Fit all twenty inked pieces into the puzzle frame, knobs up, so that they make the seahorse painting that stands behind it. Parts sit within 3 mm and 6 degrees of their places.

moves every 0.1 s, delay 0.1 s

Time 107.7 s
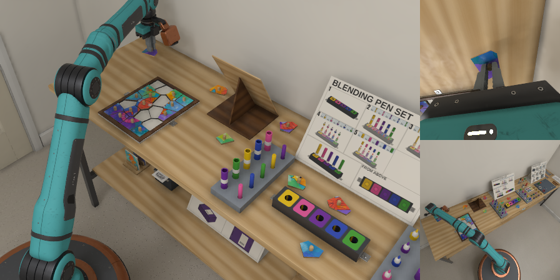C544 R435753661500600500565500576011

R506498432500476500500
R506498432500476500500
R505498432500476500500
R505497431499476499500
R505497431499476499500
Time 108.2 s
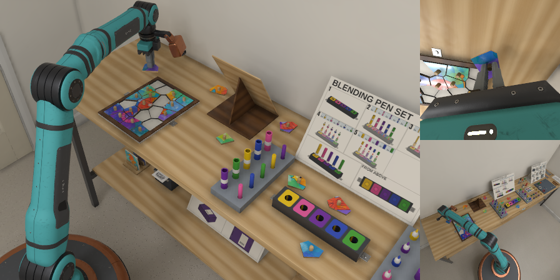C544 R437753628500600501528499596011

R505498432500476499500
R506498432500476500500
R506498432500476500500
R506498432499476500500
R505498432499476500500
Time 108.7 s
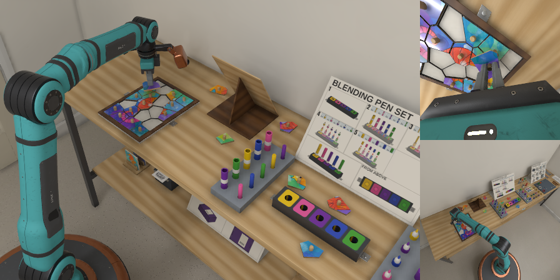C544 R440753598500600501491499600011

R505498432500476500500
R505499433500475500500
R505500435500476500500
R505504445500481499500
R503509457500487499500
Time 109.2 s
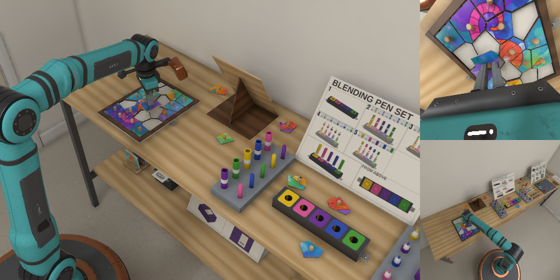C544 R442753568500600500454499589011

R502515475
R500517489499497500500
R500512498
hold
hold
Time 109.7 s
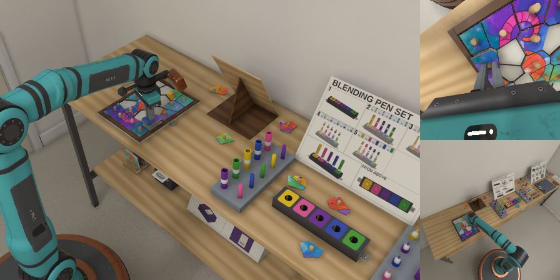C544 R443759557500600500444500583011

R499498498
hold
hold
hold
R500503499
R500507499
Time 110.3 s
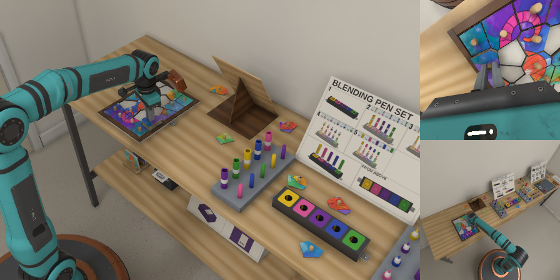C544 R443759557500600500444500583011

R500509499
R499507500
hold
R499501499500500500516
hold
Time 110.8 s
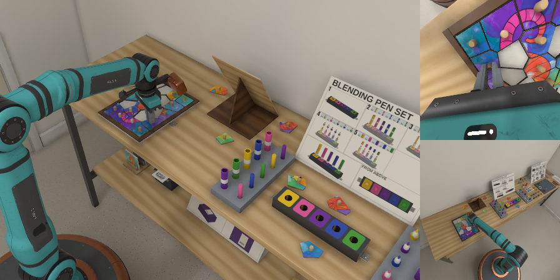C544 R443763557500600500444500583011

hold
hold
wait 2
R500487499
R500474497
R504455491
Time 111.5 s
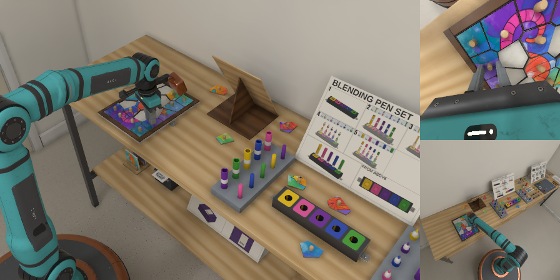C544 R443761557500600500444500583027

R508445481
R516443467
R522449453
R529461441
R532472435
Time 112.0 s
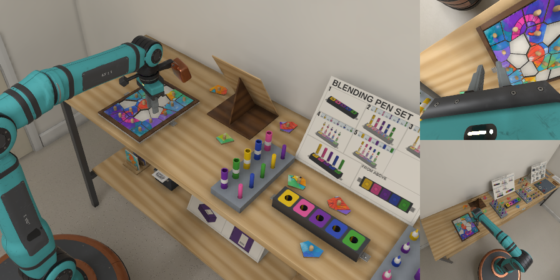C544 R449739544500600500444500583027

R534483431
R535490430
R536495429
R537498430
R540499431
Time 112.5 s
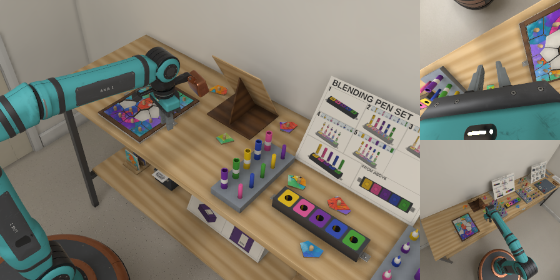C544 R464732514499600501444499583027

R542500432
R546500434
R548500437
R551500440
R554500442
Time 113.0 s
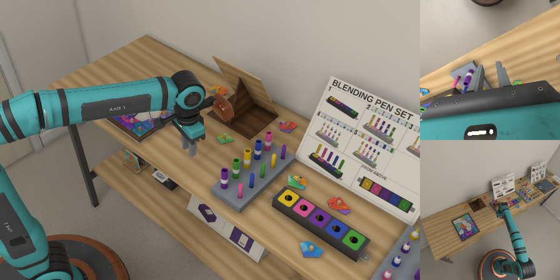C544 R484732485499600501444499583027

R556501444
R559501446
R560501448
R562500450
R564500452
